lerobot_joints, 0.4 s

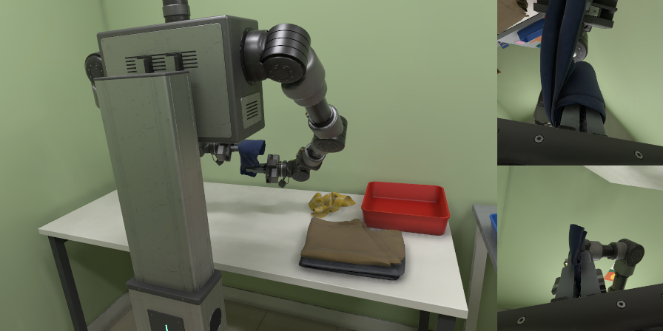R joints 49 12 -89 46 -17 66 -3, 499 45 209, -22 97 6, -78 -14 -61, 4. L joints 10 11 -7 102 -70 1 163, 458 16 310, 22 -97 -5, 76 14 64, 4. Torso joints 931. Base. Camera -715 -499 636, 87 39 -30, 39 -92 -8
{"right_j1.pos": 48.9, "right_j2.pos": 11.6, "right_j3.pos": -89.1, "right_j4.pos": 46.3, "right_j5.pos": -17.0, "right_j6.pos": 66.4, "right_j7.pos": -3.4, "right_grip.pos": 4, "left_j1.pos": 10.3, "left_j2.pos": 10.5, "left_j3.pos": -7.3, "left_j4.pos": 101.6, "left_j5.pos": -69.9, "left_j6.pos": 1.0, "left_j7.pos": 163.4, "left_grip.pos": 4, "t1.pos": 931.3, "forward.pos": 0.0, "left.pos": 0.0, "turn_left.pos": 0.0}

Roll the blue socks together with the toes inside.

{"right_j1.pos": 52.1, "right_j2.pos": 11.5, "right_j3.pos": -91.7, "right_j4.pos": 45.6, "right_j5.pos": -10.7, "right_j6.pos": 67.6, "right_j7.pos": -12.7, "right_grip.pos": 0, "left_j1.pos": 10.3, "left_j2.pos": 10.9, "left_j3.pos": -7.7, "left_j4.pos": 101.6, "left_j5.pos": -69.4, "left_j6.pos": 1.5, "left_j7.pos": 159.5, "left_grip.pos": 0, "t1.pos": 931.4, "forward.pos": 0.1, "left.pos": 0.0, "turn_left.pos": 0.0}
